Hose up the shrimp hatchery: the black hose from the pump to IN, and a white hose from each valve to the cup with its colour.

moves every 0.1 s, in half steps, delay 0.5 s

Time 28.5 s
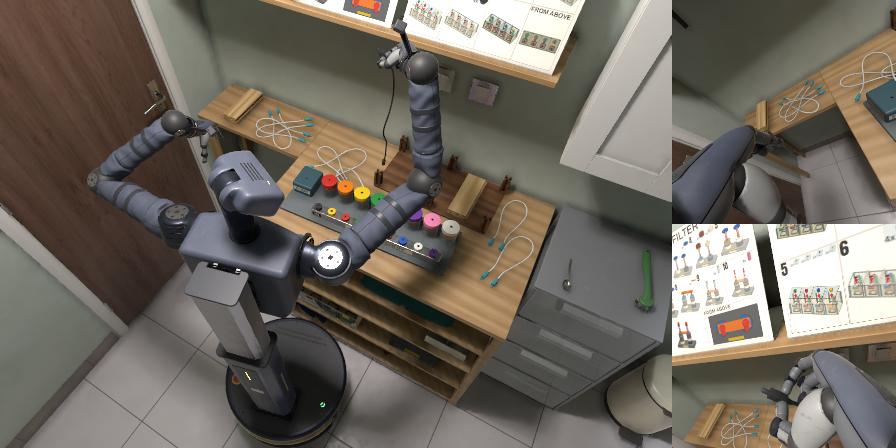C555 R531682512436557551563500578002t519534606i520557608m507545563r490543556l478542550e556730442 L392765521500600500469500405096t515512623i521394624m504394625r487393622l472396602e317756479

Re502496494 L496500500 B500500488
R494500504
L496500500
R497500501500498500500
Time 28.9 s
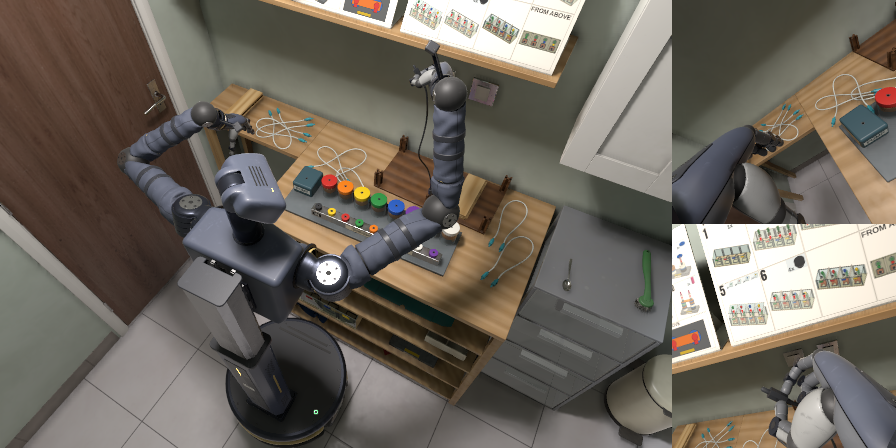C555 R550682492446557562575500566002t520534606i520557607m507545563r490543556l478542550e561731421 L415765526500600500453500412096t515512623i521394624m504394625r487393622l472396602e332756497

hold
hold
hold
hold
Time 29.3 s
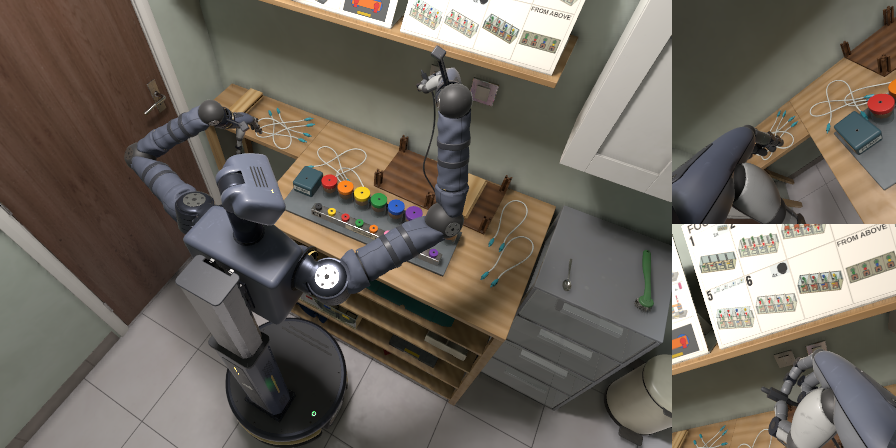C555 R550682492446557562576500565002t520534606i520557607m507545563r490543556l478542550e562730417 L416765526500600500452500412096t515512623i521394624m504394625r487393622l472396602e333755498

hold
E509503
E532511
E565522
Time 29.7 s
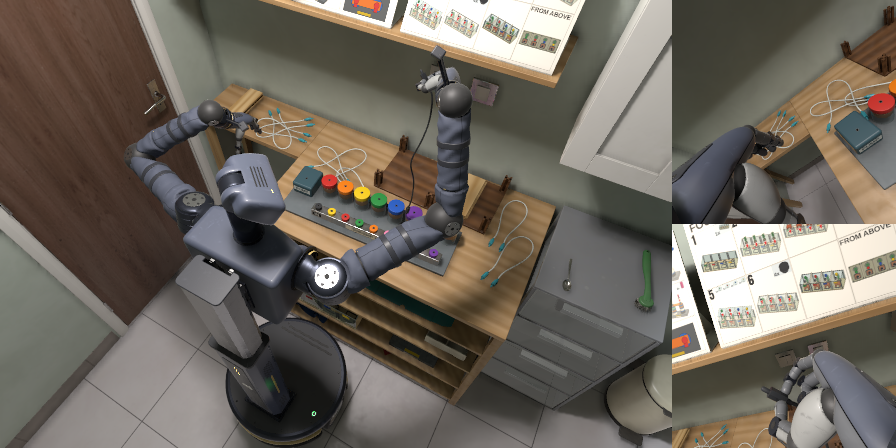C555 R550682492446557562575500566002t520534606i520557607m507545563r490543556l478542550e562730418 L416765526500600500452500412096t515512623i521394624m504394625r487393622l472396602e333755498

E595532
E611537
E607536
E583528
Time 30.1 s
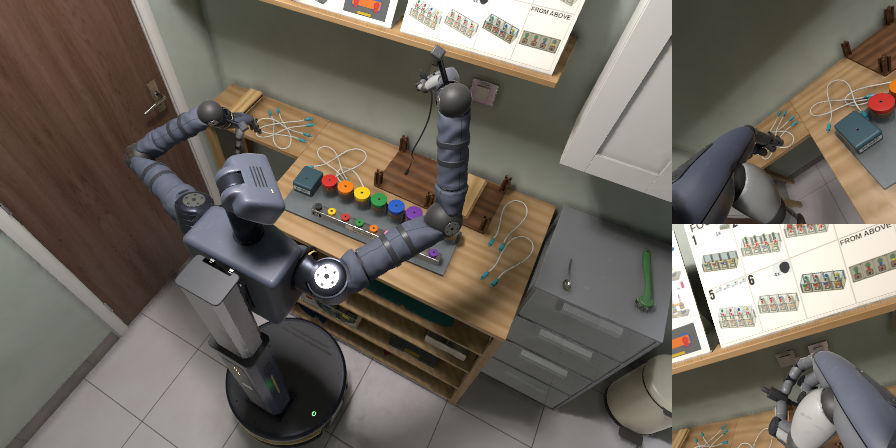C555 R550682492446557562575500566002t520534606i520557607m507545563r490543556l478542550e562730418 L415765526500600500452500412096t515512623i521394624m504394625r487393622l472396602e333755498

hold
hold
hold
hold
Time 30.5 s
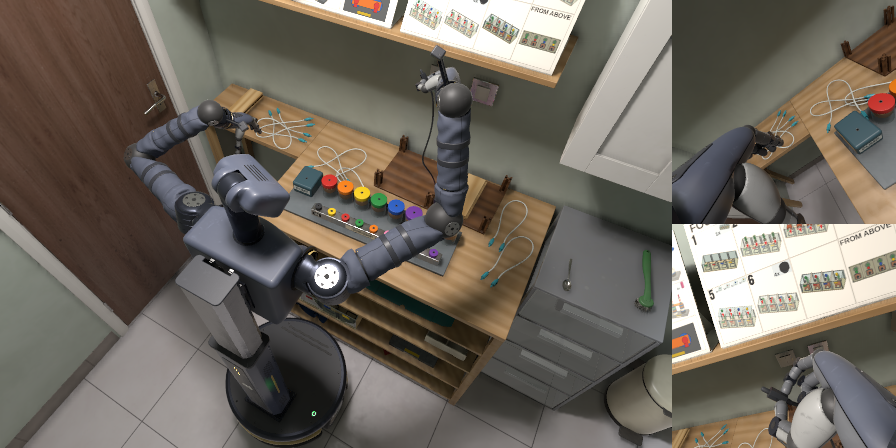C555 R550682492446557562575500566002t520534606i520557607m507545563r490543556l478542550e562730418 L415765526500600500452500412096t515512623i521394624m504394625r487393622l472396602e333755498

hold
hold
hold
hold
